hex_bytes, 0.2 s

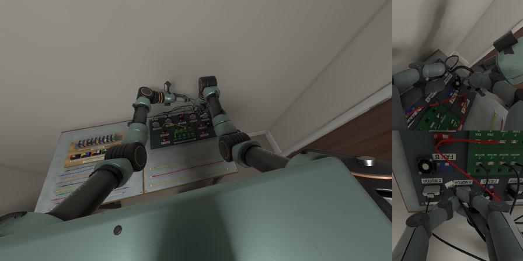R 21 645 521, -14 98 11, -96 -10 -28, 0, tips 0 -5 147, 12 6 148, -12 4 146. L -60 564 549, 78 47 41, 61 -44 -66, 30, tips 0 24 129, 12 -23 130, -12 -23 130. Base. Camera 812, 0 86 51, 100 0 0

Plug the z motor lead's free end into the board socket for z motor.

800800800800800800FFF8008008008008008008008008008027FF7E7800800800C38800800800800800800800800800800800800
